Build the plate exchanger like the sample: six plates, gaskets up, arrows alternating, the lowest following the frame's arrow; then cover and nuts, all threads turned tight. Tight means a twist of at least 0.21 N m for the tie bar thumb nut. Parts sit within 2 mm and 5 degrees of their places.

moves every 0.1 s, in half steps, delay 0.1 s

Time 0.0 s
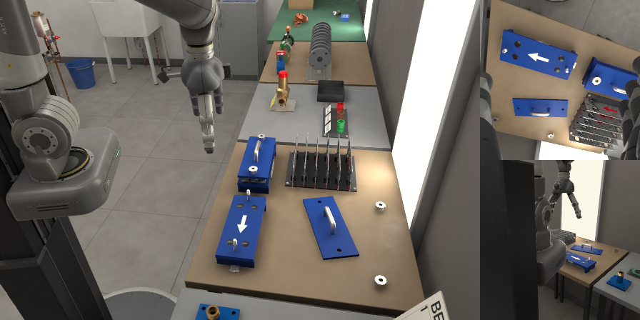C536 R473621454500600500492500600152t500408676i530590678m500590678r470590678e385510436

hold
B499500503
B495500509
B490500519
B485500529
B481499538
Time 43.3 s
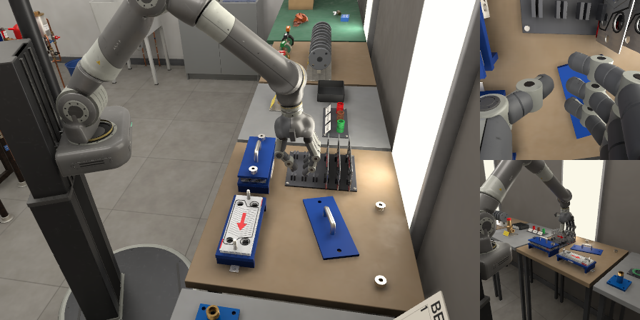C536 R537672481518598496597482481014t500480676i530517678m500517678r470518678e443552501

R579500596496500467500
R571500583493500471500
R558500569495500477500
R540500549496498481500
R525502527497498488500
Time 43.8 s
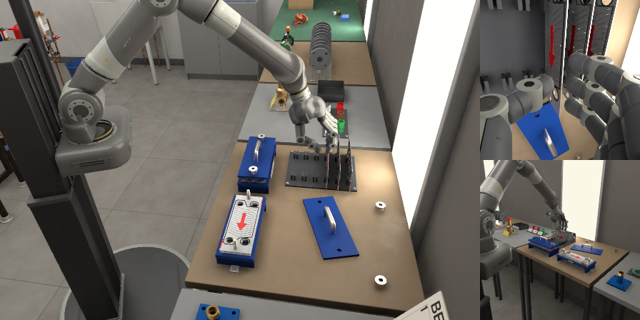C536 R557672506542590491589457483014t500480676i530517678m500517678r470517678e445556516

R511500509
R504500502500500498500
hold
hold
R500506498
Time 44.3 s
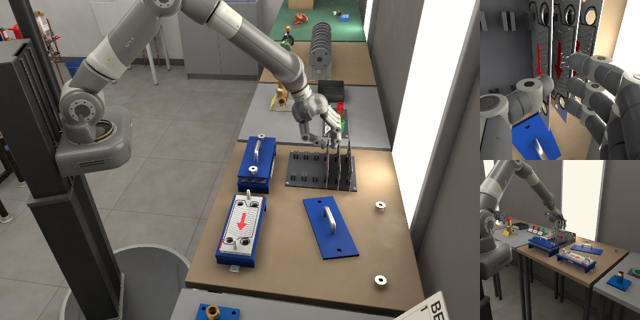C536 R561672509547588491586452484014t500480676i530517678m500517678r470517678e446557520

R500514498
R500526498
R500534498
R502534500
R500532500t500504500i500496500m500496500r500496500
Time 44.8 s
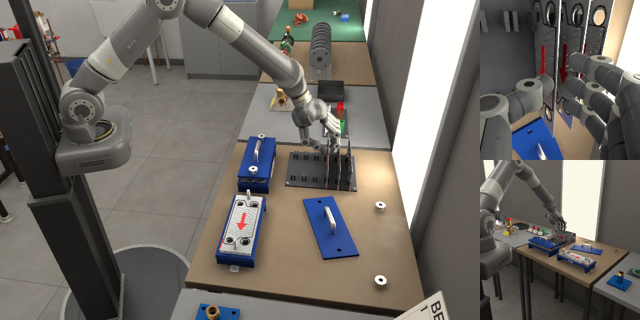C536 R561677509547588491586452484014t500480676i530517678m500517678r470517678e448560520

R500524500t500505500m500495500
R500516500t500505500i500495500m500495500r500495500
Rt500505500i500495500m500495500r500495500
Rt500505500i500495500m500495500r500495500
Rt500500499i500499500m500499500r500495500
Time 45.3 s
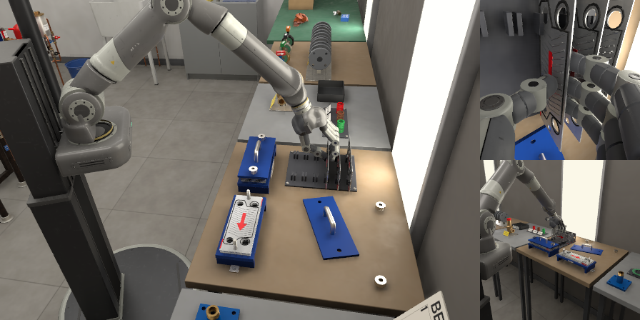C536 R561683509547588491586452484004t500485676i530512678m500512678r470512678e450562520

Rt500503498i500499499m500499499r500499499
Rt500506498i500498499m500498499r500499499
Rt500509496i500497498m500496498r500498498
R500498500i500496499
R500490500t500508497r500497499
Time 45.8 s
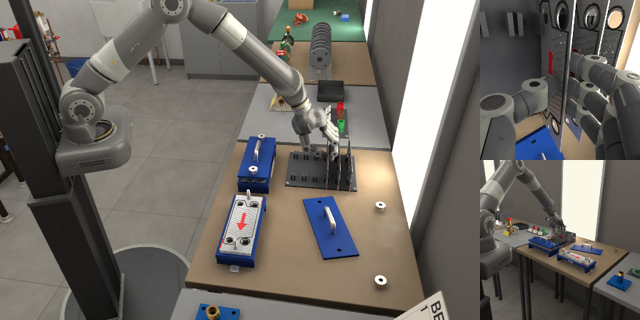C536 R561683509547588491586452484001t500487676i530511678m500511678r470511678e450562520

R500480500i500496499
R500460500r500496499
R500440498502502500500
R495422495504506500500
R487416488508514503500
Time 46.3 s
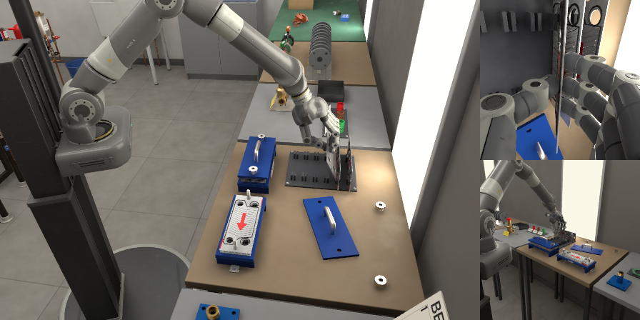C536 R561673509547588491586452482000t500488675i530511678m500511678r470510678e447558519

R473426475515530508500
R458444461525546513500
R442466445532564518500
R430482431534580520500
R424490428533588524500
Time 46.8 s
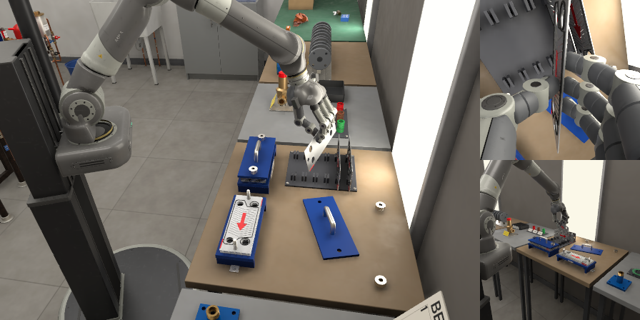C536 R549657498534594493573469439000t500488675i530511678m500511678r470510678e438550516

R422494428529590526500
R422494426523592525500
R420494428519594523500
R420496428516594516500
R420500428511594505500e479486506
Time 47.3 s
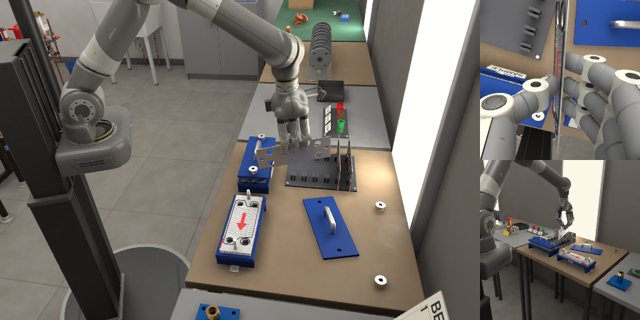C536 R527655479510600498500498400000t500488675i530511678m500511678r470510678e436547513

R416504427509594493500
R414506429506594481500
R414506429509592473500
R414508429514590469500
R416512429518590468500
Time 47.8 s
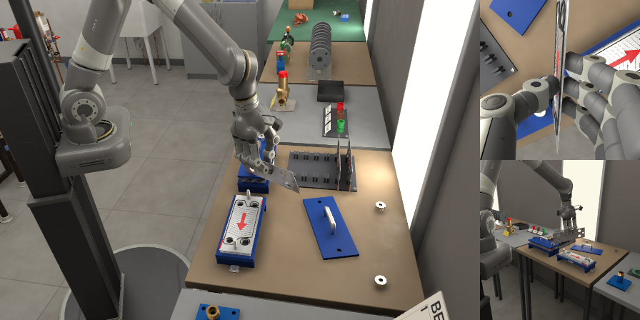C536 R505656459524597496423517439000t500488675i530511678m500511678r470510678e423539513

R420518432522586466500
R430524443522570470500
R443530455519554476500
R458538467516542482500
R471546476512528487500
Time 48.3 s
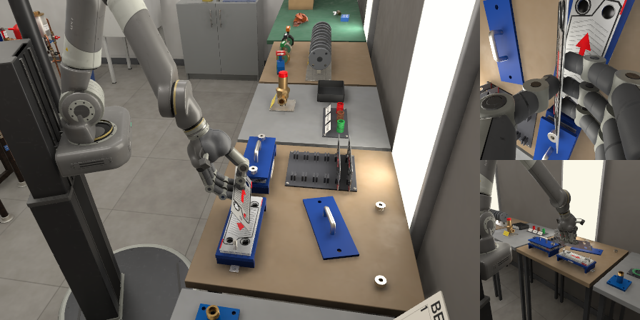C536 R486663443546588491412546505000t500488675i530511678m500511678r470510678e408531501

R482550486507516493500
R491548495
R494538501
R494528503
R494518501
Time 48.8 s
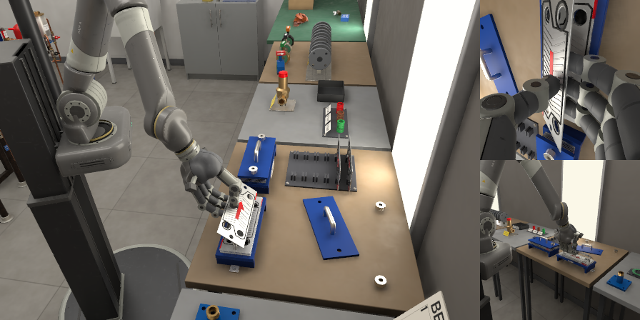C536 R482675440549587490415550517000t500488675i530511678m500511678r470511678e417535497

R496512502t500505498i500494497m500495498r500494497
R498508502
hold
hold
R500506500
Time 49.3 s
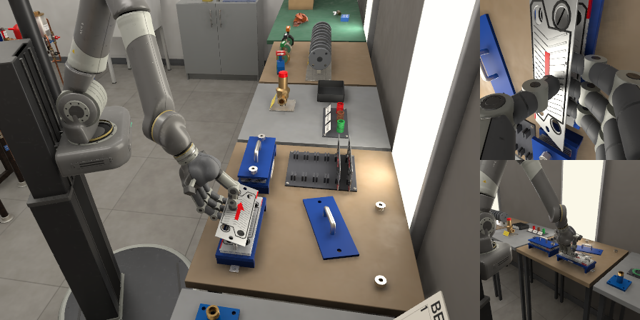C536 R481677440550586490415551517002t500488675i530512679m500512679r470512679e419536496

R502508500
R504508500
R506510501
R508514501
R510514501
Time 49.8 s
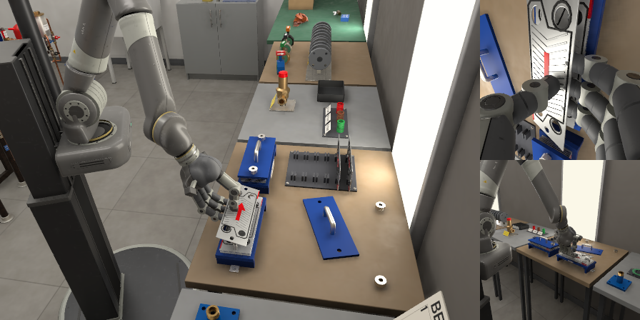C536 R482678440550586490416551517002t500488674i530513679m500513679r470512679e420536496

R508514501t500504500m500493498
R506516499
R504514498
hold
hold
